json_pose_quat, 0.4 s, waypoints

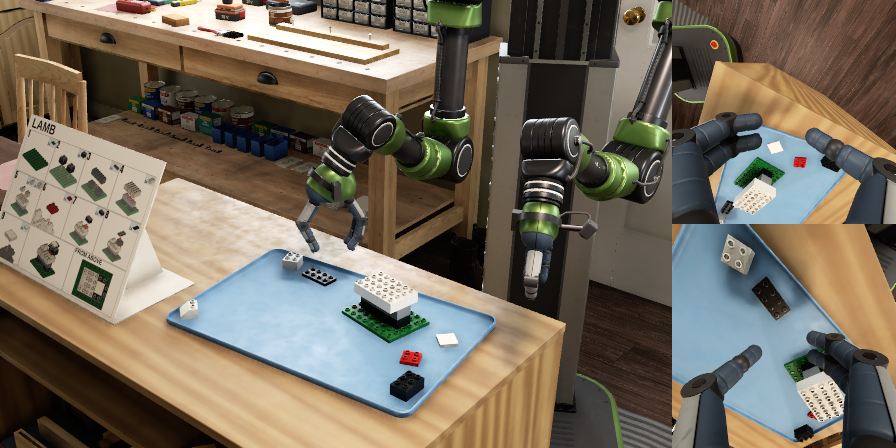R 401 -405 102, 1 1 -100, -43 90 1, 49, tips 0 -33 145, 12 33 146, -12 33 146. L 573 -50 134, 0 0 -100, 99 -12 0, 42, tips 0 30 130, 12 -29 131, -12 -29 131. Base. Camera 1806 -136 827, -89 -17 -43, -18 98 -1
{"right": {"position": [0.401, -0.405, 0.102], "rotation": [0.005, -0.222, 0.975, 0.005], "gripper": 0.049, "thumb": [0.000, -0.033, 0.145], "index": [0.012, 0.033, 0.146], "middle": [-0.012, 0.033, 0.146]}, "left": {"position": [0.573, -0.050, 0.134], "rotation": [0.000, -0.749, -0.662, -0.001], "gripper": 0.042, "thumb": [0.000, 0.030, 0.130], "index": [0.012, -0.029, 0.131], "middle": [-0.012, -0.029, 0.131]}, "base": [0.000, 0.000, 0.000]}

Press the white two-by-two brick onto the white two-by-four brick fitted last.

{"right": {"position": [0.330, -0.496, 0.063], "rotation": [0.002, 0.054, 0.999, 0.003], "gripper": 0.043, "thumb": [0.000, -0.031, 0.145], "index": [0.012, 0.030, 0.147], "middle": [-0.012, 0.030, 0.147]}, "left": {"index": [0.012, -0.029, 0.130], "middle": [-0.012, -0.029, 0.130]}}
